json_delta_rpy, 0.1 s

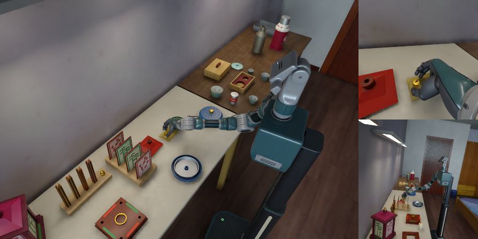R 628 -135 53, 36 28 -89, 68 -73 5, 36, tips 15 21 125, 24 72 125, 6 72 125, -10 40 66, -21 39 59. Base. Camera 108 844 1270, 29 -65 -71, -89 -44 4

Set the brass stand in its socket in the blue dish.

{"arm": {"position": {"x": 0.5, "y": 0.0, "z": -2.9}}}
